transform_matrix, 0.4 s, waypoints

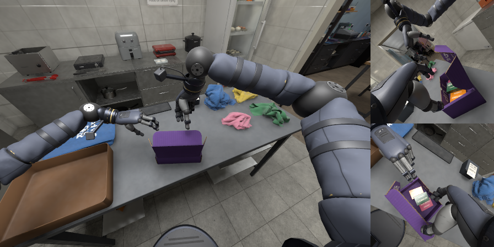R 478 -21 1090, -40 0 -91, 88 27 -39, 73, tips 15 3 124, 23 90 126, 6 91 125, -10 40 66, -21 40 59. L 514 133 1012, 9 -52 -85, 5 85 -52, 73, tips 15 -3 124, 24 -91 126, 6 -90 125, -10 -40 66, -22 -39 59. Base. Camera 131 -5 1419, 72 -5 -70, -7 -100 0
right matrix: -0.247 0.881 -0.404 0.478 0.962 0.272 0.003 -0.021 0.112 -0.388 -0.915 1.090; gripper: 0.073; thumb: 0.015 0.003 0.124; index: 0.023 0.090 0.126; middle: 0.006 0.091 0.125; ring: -0.010 0.040 0.066; little: -0.021 0.040 0.059
left matrix: -0.995 0.050 0.090 0.514 -0.004 0.852 -0.523 0.133 -0.103 -0.520 -0.848 1.012; gripper: 0.073; thumb: 0.015 -0.003 0.124; index: 0.024 -0.091 0.126; middle: 0.006 -0.090 0.125; ring: -0.010 -0.040 0.066; little: -0.022 -0.039 0.059
base: 0.000 0.000 0.000

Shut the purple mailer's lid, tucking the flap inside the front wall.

right matrix: -0.434 0.875 -0.212 0.472 0.890 0.453 0.046 -0.035 0.137 -0.169 -0.976 1.088; index: 0.023 0.091 0.126; little: -0.021 0.039 0.060
left matrix: -0.944 0.153 0.292 0.492 -0.089 0.735 -0.672 0.141 -0.317 -0.660 -0.681 1.039; thumb: 0.015 -0.003 0.125; ring: -0.010 -0.041 0.066
base: 0.000 0.000 -0.001
